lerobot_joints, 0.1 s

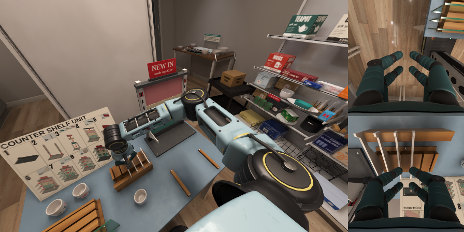R joints 89 27 -105 97 72 -72 -11, 505 -69 859, 26 -3 -97, 6 100 -1, 12, tips 18 -14 131, 19 14 131, -19 14 131, -19 -14 131. L joints 95 133 -84 130 -87 100 -93, 205 501 983, 0 0 -100, 0 -100 0, 12, tips 19 15 131, 19 -14 131, -19 -14 131, -19 14 131. Torso joints 676. Base. Head -40 40. Camera 117 -53 1387, 59 -49 -64, -64 -77 0
{"right_j1.pos": 89.2, "right_j2.pos": 26.5, "right_j3.pos": -105.1, "right_j4.pos": 97.5, "right_j5.pos": 71.8, "right_j6.pos": -71.9, "right_j7.pos": -10.8, "right_grip.pos": 11, "right_thumb_x.pos": 18.2, "right_thumb_y.pos": -14.3, "right_thumb_z.pos": 131.4, "right_index_x.pos": 18.6, "right_index_y.pos": 14.2, "right_index_z.pos": 131.1, "right_middle_x.pos": -18.6, "right_middle_y.pos": 14.1, "right_middle_z.pos": 131.0, "right_ring_x.pos": -18.6, "right_ring_y.pos": -14.3, "right_ring_z.pos": 130.9, "left_j1.pos": 95.1, "left_j2.pos": 132.7, "left_j3.pos": -84.3, "left_j4.pos": 129.8, "left_j5.pos": -86.5, "left_j6.pos": 99.5, "left_j7.pos": -92.6, "left_grip.pos": 11, "left_thumb_x.pos": 18.6, "left_thumb_y.pos": 14.5, "left_thumb_z.pos": 131.2, "left_index_x.pos": 18.6, "left_index_y.pos": -13.9, "left_index_z.pos": 131.1, "left_middle_x.pos": -18.6, "left_middle_y.pos": -13.9, "left_middle_z.pos": 131.1, "left_ring_x.pos": -18.6, "left_ring_y.pos": 14.2, "left_ring_z.pos": 131.1, "t1.pos": 676.5, "forward.pos": 0.0, "left.pos": 0.0, "turn_left.pos": 0.0, "pan.pos": -40.0, "tilt.pos": 40.0}

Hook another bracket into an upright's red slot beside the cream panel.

{"right_j1.pos": 87.6, "right_j2.pos": 23.9, "right_j3.pos": -105.2, "right_j4.pos": 95.9, "right_j5.pos": 70.8, "right_j6.pos": -71.1, "right_j7.pos": -9.2, "right_grip.pos": 11, "right_thumb_x.pos": 18.2, "right_thumb_y.pos": -14.3, "right_thumb_z.pos": 131.4, "right_index_x.pos": 18.6, "right_index_y.pos": 14.3, "right_index_z.pos": 131.1, "right_middle_x.pos": -18.6, "right_middle_y.pos": 14.2, "right_middle_z.pos": 130.9, "right_ring_x.pos": -18.6, "right_ring_y.pos": -14.4, "right_ring_z.pos": 130.9, "left_j1.pos": 95.1, "left_j2.pos": 132.7, "left_j3.pos": -84.2, "left_j4.pos": 129.9, "left_j5.pos": -86.5, "left_j6.pos": 99.6, "left_j7.pos": -92.5, "left_grip.pos": 11, "left_thumb_x.pos": 18.6, "left_thumb_y.pos": 14.7, "left_thumb_z.pos": 131.3, "left_index_x.pos": 18.6, "left_index_y.pos": -13.9, "left_index_z.pos": 131.2, "left_middle_x.pos": -18.6, "left_middle_y.pos": -13.9, "left_middle_z.pos": 131.2, "left_ring_x.pos": -18.6, "left_ring_y.pos": 14.6, "left_ring_z.pos": 131.2, "t1.pos": 676.5, "forward.pos": -0.1, "left.pos": -0.1, "turn_left.pos": 0.0, "pan.pos": -40.0, "tilt.pos": 40.0}
